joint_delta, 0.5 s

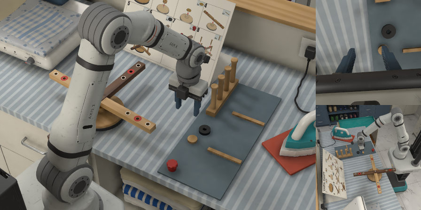R joints 6 21 114 1 44 -13, 523 -49 99, 0 1 -100, 12 -99 -1, 53. Torso joints 510. Camera -427 -718 1261, 55 45 -70, 62 -78 -2

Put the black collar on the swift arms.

R557548465493482433500
